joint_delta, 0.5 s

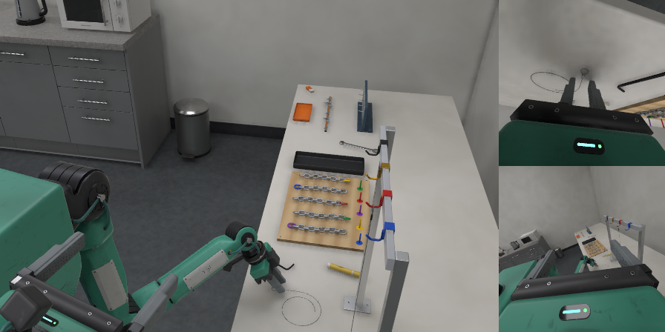R joints 72 34 -25 124 -71 57 10, 417 -40 1512, 1 100 -7, 99 -2 -15, 110. L joints 3 1 58 104 -159 81 138, 405 607 824, 53 13 -84, -25 97 -1, 26. Torso joints 757. Camera 689 -340 1895, -31 77 -56, 93 37 0

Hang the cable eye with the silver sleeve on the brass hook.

L499498500491500489496500
